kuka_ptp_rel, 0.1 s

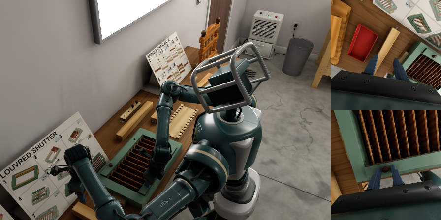R joints 101 -23 -105 94 -95 78 -62, 280 176 65, 26 -1 -96, -1 -100 1, 28. L joints 106 77 -94 103 -84 100 -138, 410 414 186, 1 0 -100, 27 -96 0, 43. Torso joints 379. Base. Camera -104 829 1075, 34 -70 -63, -89 -46 3

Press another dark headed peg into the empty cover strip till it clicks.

R: PTP_REL {A1 0.11, A2 0.02, A3 0.15, A4 0.02, A5 0.09, A6 0.09, A7 -0.03}
R: GRIP(29.7)
L: PTP_REL {A1 0.01, A2 0.01, A3 0.01, A4 0.05, A5 0.00, A6 0.02, A7 0.04}
